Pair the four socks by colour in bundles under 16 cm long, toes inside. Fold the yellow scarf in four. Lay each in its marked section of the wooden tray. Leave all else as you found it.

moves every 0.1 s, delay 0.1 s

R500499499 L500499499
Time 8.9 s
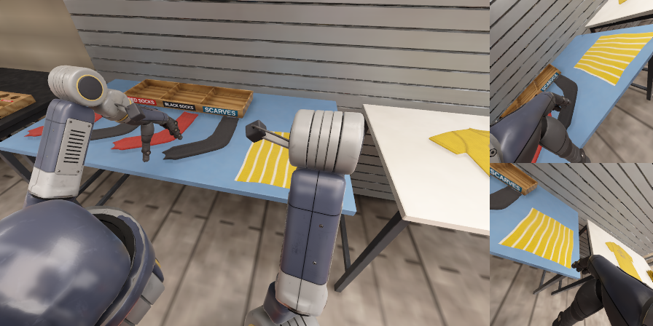C542 R534586324500600500552500585096t515488623i521606624m504606625r487607622l472604602e515602265 L443590368500600500448500415096t515512623i521394624m504394625r487393622l472396602e402594300 E532542

R500497499 L500496499
R501490498e500491500 L501490498e500491500
R501482498e500482500 L501482498e500483500
R500476498e500477501 L500476498e500478501
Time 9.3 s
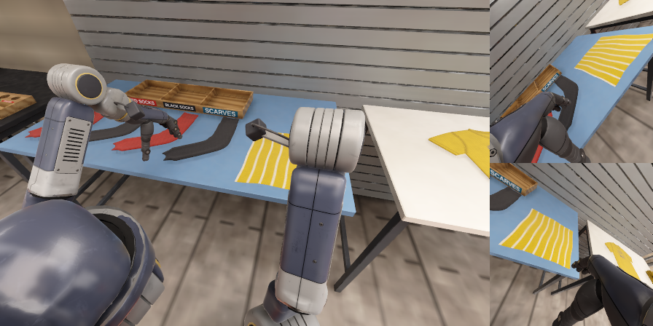C542 R534585324500600500552500585096t515488623i521606624m504606625r487607622l472604602e515602265 L443590367500600500448500415096t515512623i521394624m504394625r487393622l472396602e402595300 E532543

R500475498e500476502 L500474498e500477502
R501477499e500477501 L501476499e500478501
R501479499e500479500 L501479499e500479500
R500483499e500482498 L500483499e501483498
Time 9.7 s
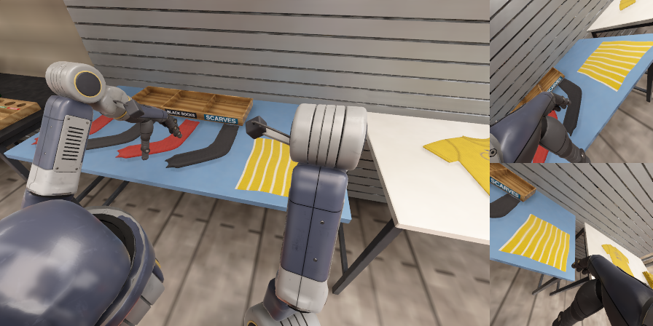C542 R534585324500600500552500585096t515488623i521606624m504606625r487607622l472604602e515601266 L443588368500600500448500415096t515512623i521394624m504394625r487393622l472396602e402594301 E532542

R500490498e500489497 L500489499e501489497
hold
hold
hold
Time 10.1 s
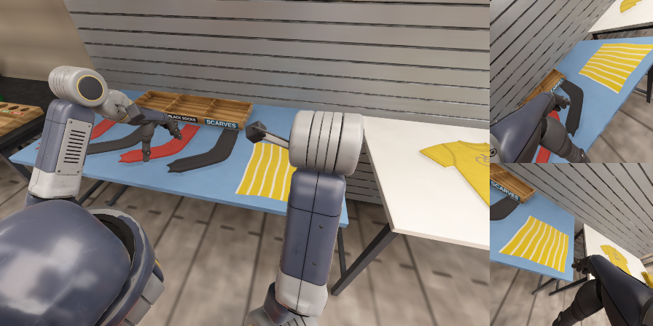C542 R534586324500600500552500585096t515488623i521606624m504606625r487607622l472604602e515602265 L443590368500600500448500415096t515512623i521394624m504394625r487393622l472396602e402594300 E532542

hold
hold
E490504
E465514
E433527
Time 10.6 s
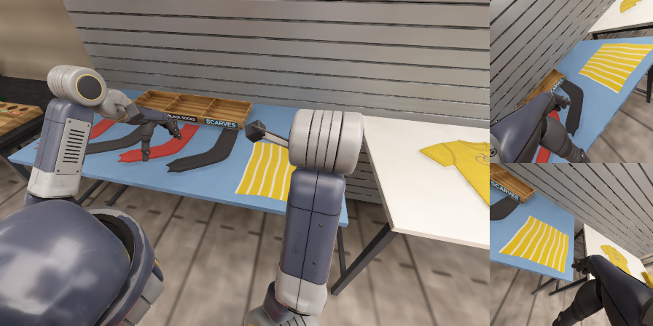C542 R533586325500600500551500586096t515488623i521606624m504606625r487607622l472604602e514602265 L442590367500600500449500414096t515512623i521394624m504394625r487393622l472396602e402594299 E531543

E407537
E399540
E412535
E442523
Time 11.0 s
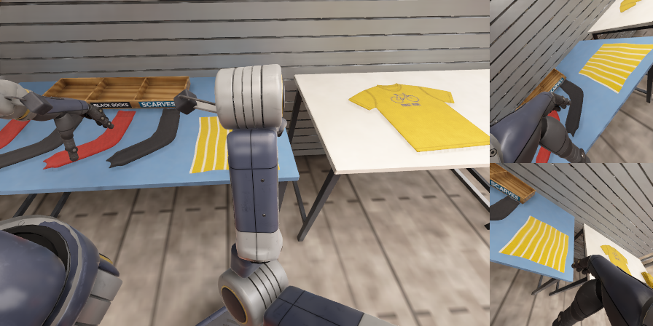C550 R500584332500600500520500598096t515488623i521606624m504606625r487607622l472604602e502599270 L400587341500600500480500402096t515512623i521394624m504394625r487393622l472396602e385591264 E512550

hold
hold
hold
hold
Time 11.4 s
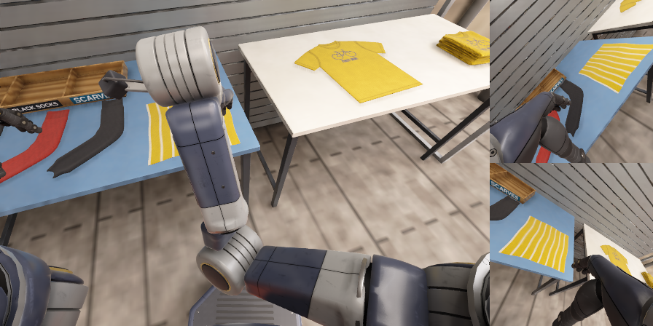C555 R480582331500600500500500600096t515488623i521606624m504606625r487607622l472604602e495598270 L380586320500600500500500400096t515512623i521394624m504394625r487393622l472396602e381590242 E500555

hold
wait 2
B501502501
B503507503
B506512505
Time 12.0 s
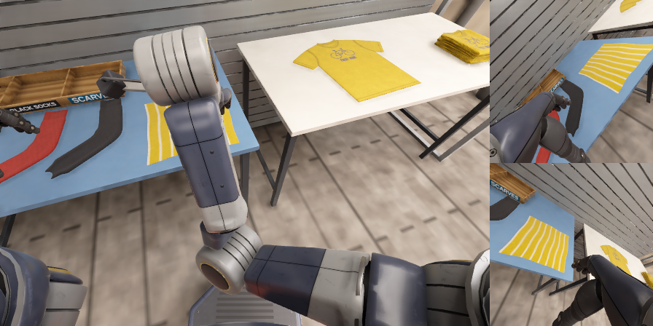C555 R480582331500600500500500600096t515488623i521606624m504606625r487607622l472604602e494598271 L380586320500600500500500400096t515512623i521394624m504394625r487393622l472396602e381590241 E500555

B509517507
B511522509
B513527510
B515532512
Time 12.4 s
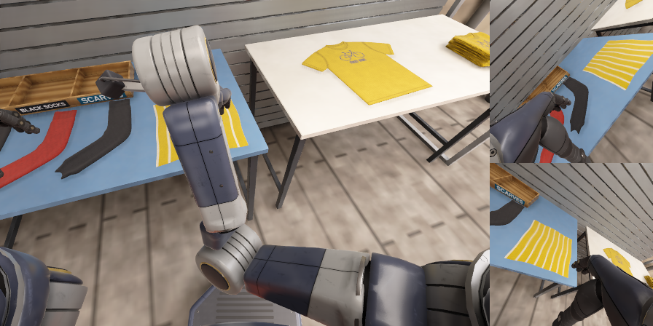C555 R480582331500600500500500600096t515488623i521606624m504606625r487607622l472604602e494598271 L379586320500600500501500400096t515512623i521394624m504394625r487393622l472396602e380590241 E500555

L501499498 B517536514
B519540516
B521544518
B522548519
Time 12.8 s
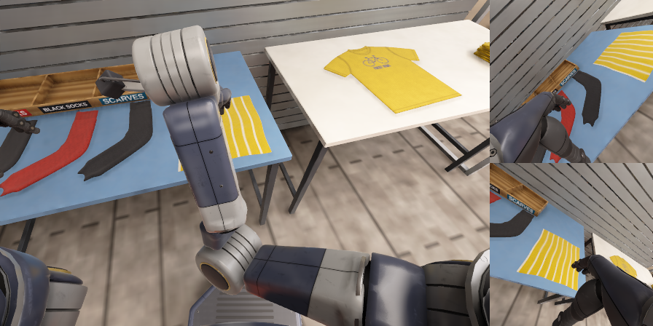C555 R480582331500600500500500600096t515488623i521606624m504606625r487607622l472604602e494598271 L380586320500600500501500400096t515512623i521394624m504394625r487393622l472396602e380590241 E500555

B523551520
B525554521
B527556522
B527558523
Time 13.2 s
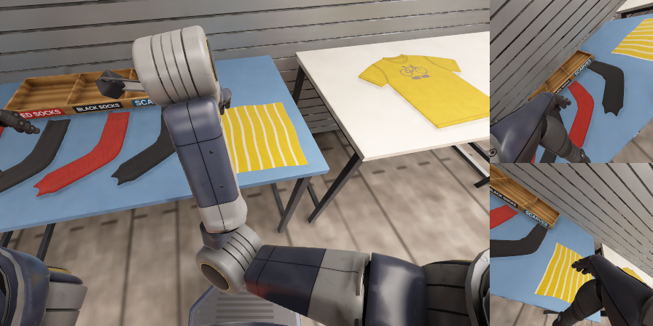C555 R480582331500600500500500600096t515488623i521606624m504606625r487607622l472604602e494598271 L380586320500600500500500400096t515512623i521394624m504394625r487393622l472396602e381590241 E500555

B528560524
B529562524
B529563525
B529563525
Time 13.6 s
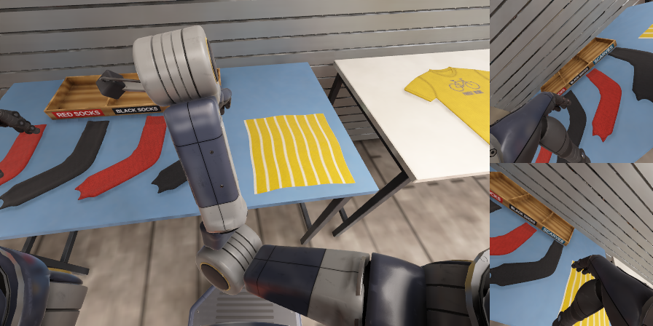C555 R480582331500600500500500600096t515488623i521606624m504606625r487607622l472604602e494598270 L380586320500600500500500400096t515512623i521394624m504394625r487393622l472396602e381590241 E500555

B529563525
B529563525
B529562525
B528561524
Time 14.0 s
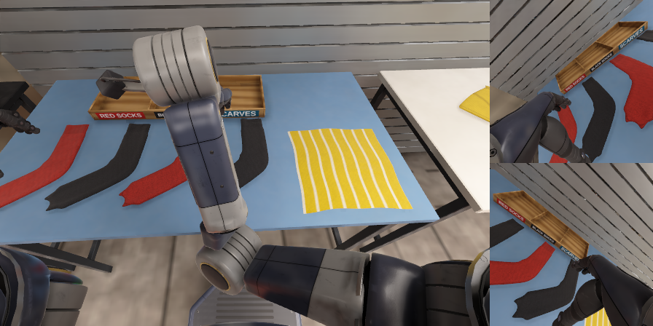C555 R480582331500600500500500600096t515488623i521606624m504606625r487607622l472604602e495598270 L380586320500600500500500400096t515512623i521394624m504394625r487393622l472396602e381590241 E500555

B527559523
R501499499 B526557522
B526554522
B524552521
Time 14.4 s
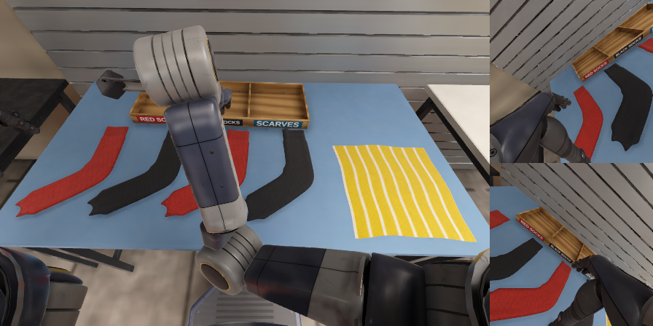C555 R480582331500600500500500600096t515488623i521606624m504606625r487607622l472604602e495598270 L380586320500600500500500400096t515512623i521394624m504394625r487393622l472396602e381590241 E500555

B523548519
B521545517
B520541516
B517537515
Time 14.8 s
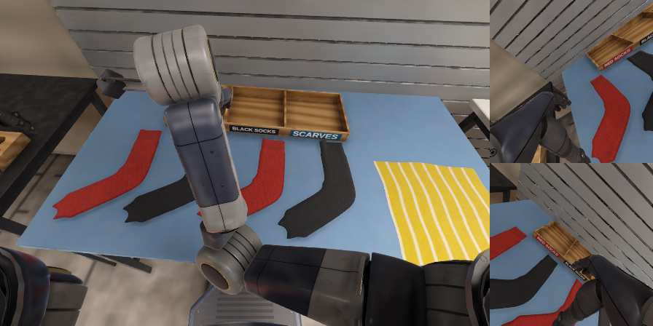C555 R480582331500600500500500600096t515488623i521606624m504606625r487607622l472604602e495598270 L380586320500600500500500400096t515512623i521394624m504394625r487393622l472396602e381590241 E500555

B515532513
B513528511
B512523509
B509518507
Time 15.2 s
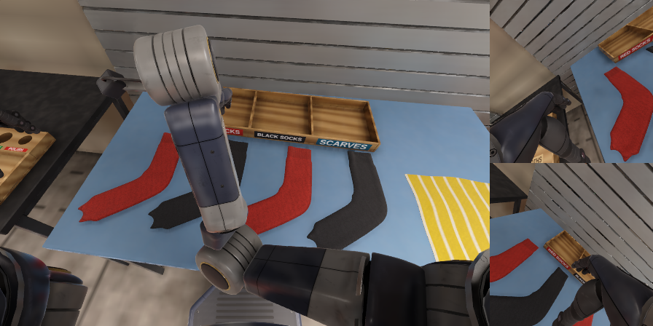C555 R480582331500600500500500600096t515488623i521606624m504606625r487607622l472604602e495598270 L380586320500600500500500400096t515512623i521394624m504394625r487393622l472396602e381590241 E500555

B507513505
B504508504
hold
hold
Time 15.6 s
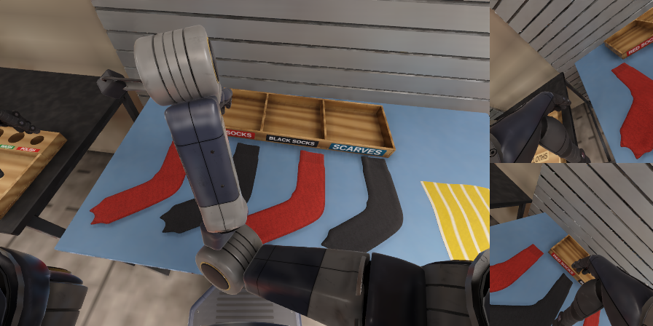C555 R480582331500600500500500600096t515488623i521606624m504606625r487607622l472604602e495598270 L380586320500600500500500400096t515512623i521394624m504394625r487393622l472396602e381590241 E500555

hold
hold
hold
hold
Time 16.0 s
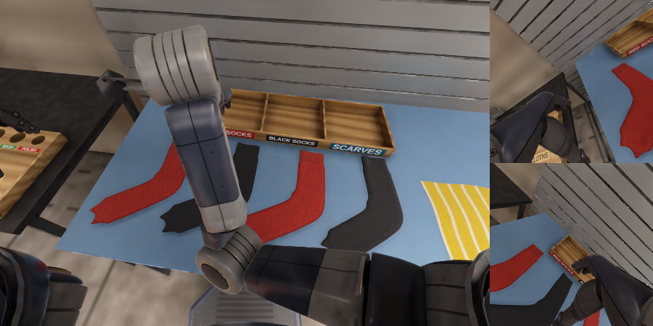C555 R480582331500600500500500600096t515488623i521606624m504606625r487607622l472604602e494598271 L380586320500600500500500400096t515512623i521394624m504394625r487393622l472396602e380590241 E500555

R501499500
R503497502501500500500
R504495505502499501500e503500507
R504494508504498501500e506501511
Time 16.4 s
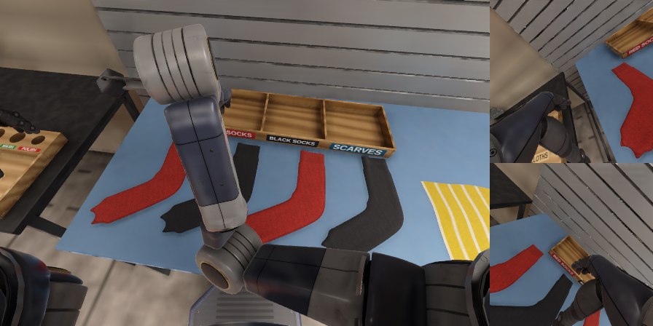C555 R480582331500600500499500600096t515488623i521606624m504606625r487607622l472604602e495597271 L380586320500600500500500400096t515512623i521394624m504394625r487393622l472396602e381590241 E500555

R506492512505498501500e507501513
R507490515506498501500e508500516
R508488517506497501500e511500519
R510487519507497500500e513500521
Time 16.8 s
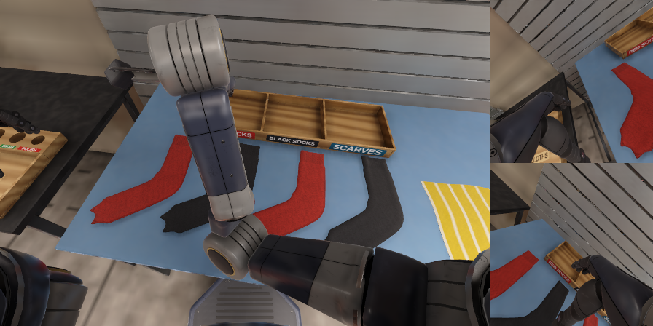C555 R482578337499600507497493600096t515488623i521606624m504606625r487607622l472604602e498598277 L380586320500600500500500400096t515512623i521394624m504394625r487393622l472396602e381590241 E500555

R512486521509497500500e516501523
R513485522509496500500e520501525
R514484523509495499500e523500526
R515485523510494498500e526501526
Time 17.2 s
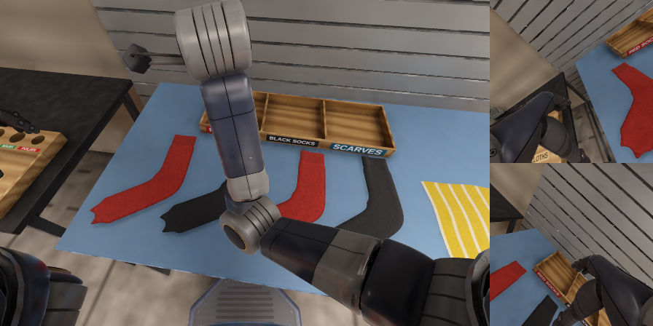C555 R486572347499598519491481598096t515488623i521606624m504606625r487607622l472604602e505598287 L380586320500600500500500400096t515512623i521394624m504394625r487393622l472396602e381590241 E500555

R517486522510494497500e530501526
R519487522510494496500e534501526
R520489521509494495500e537500524
R521492519508493494500e541500522
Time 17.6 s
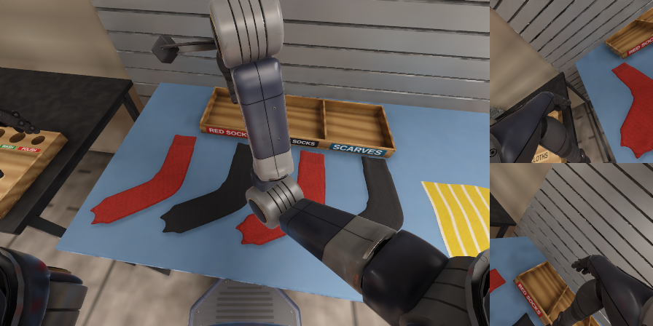C555 R493566358501594533481467593096t515488623i521606624m504606625r487607622l472604602e518598299 L380586320500600500500500400096t515512623i521394624m504394625r487393622l472396602e381590241 E500555

R522495518507493494500e544499520
R524500516506493493500e546501516
R525504515504492492500e548501512
R525509513502492492500e550500508
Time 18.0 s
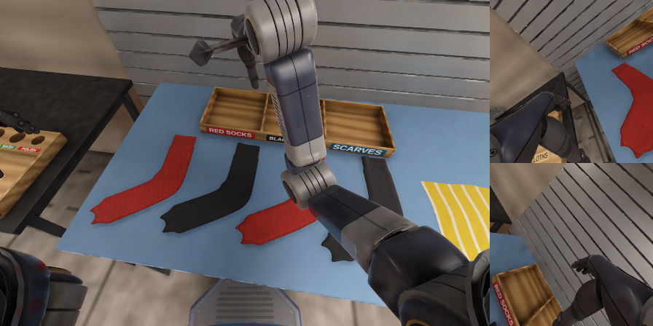C555 R503564367507590544468461586096t515488623i521606624m504606625r487607622l472604602e537598307 L380586320500600500500500400096t515512623i521394624m504394625r487393622l472396602e381590241 E500555

R527513510501493492500e551500504
R528517507499493493500e551500499
R529521505497493494500e551499495
R531525502495493494500e550499491
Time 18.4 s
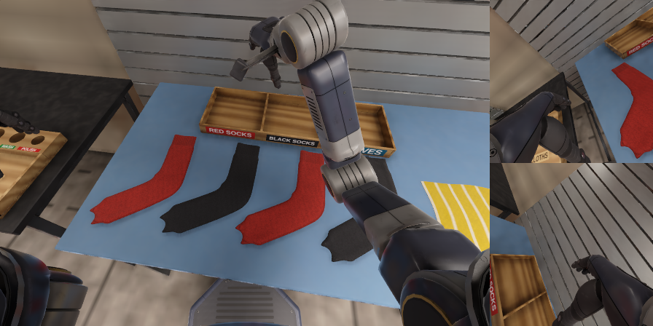C555 R514570373513588546453465581096t515488623i521606624m504606625r487607622l472604602e559598309 L380586320500600500500500400096t515512623i521394624m504394625r487393622l472396602e381590241 E500555

R532528499494494495500e548499487
R532530496493495496500e546499483
R531532492491496497500e543498481
R531532489490496499500e540498478
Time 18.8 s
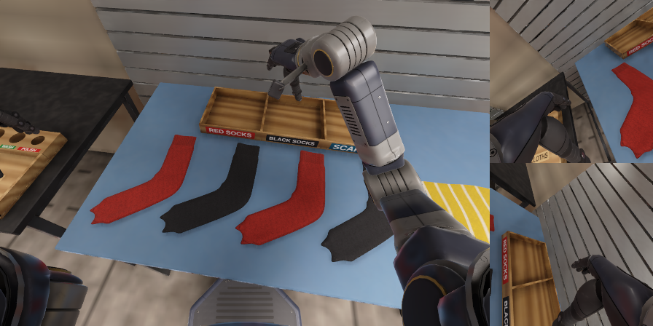C555 R527583373516590539443476579096t515488623i521606624m504606625r487607622l472604602e581597304 L380586320500600500500500400096t515512623i521394624m504394625r487393622l472396602e381590241 E500555

R530531487490497501500e536499476
R529530485490498502500e533499474
R527529483490498502500e529498474
R524527482490499503500e526498474
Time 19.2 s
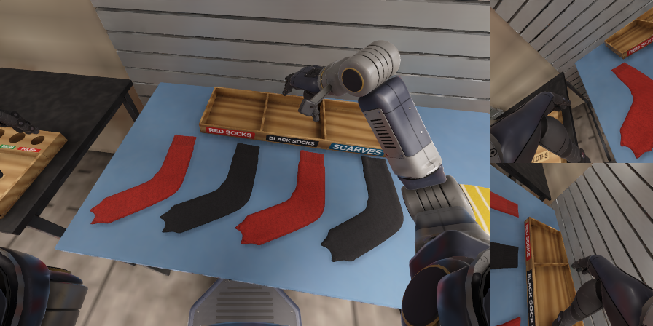C555 R540597367515595526440488579096t515488623i521606624m504606625r487607622l472604602e597597293 L379586320500600500500500400096t515512623i521394624m504394625r487393622l472396602e380590241 E500555

R522525481491499504500e522498475
R519521481492500505500e519499476
R517519482492501505500e515498478
R514516483493501504500e512498481
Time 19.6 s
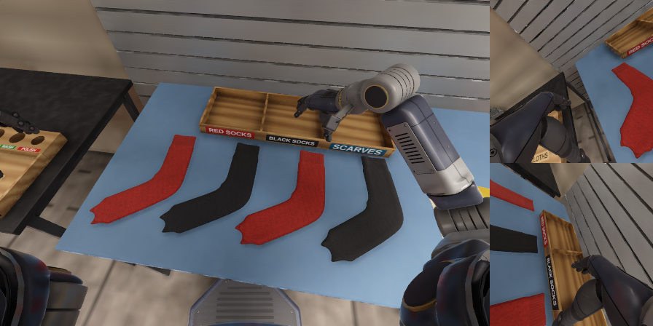C555 R549608358509599513439495579096t515488623i521606624m504606625r487607622l472604602e607596282 L379586320500600500500500400096t515512623i521394624m504394625r487393622l472396602e380590241 E500555

R512514485494500504500e510498483
R510511487495500504500e508499485
R508508489496501503500e506499489
R505506491497501502500e504499492
